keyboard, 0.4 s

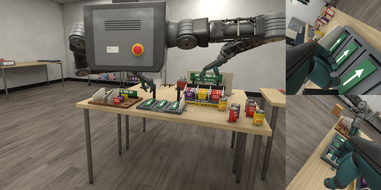R 407 195 1146, 0 100 0, -94 0 35, 49, tips 15 15 124, 21 79 126, 4 79 125, -13 79 122. L 44 308 1393, 17 93 32, -92 3 40, 20, tips 15 -29 124, 24 -64 125, 6 -64 125, -10 -40 66. Base. Camera 431, 0 24 97, 100 0 0

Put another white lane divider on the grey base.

L> a91 f2 w33 k6 j3 x1
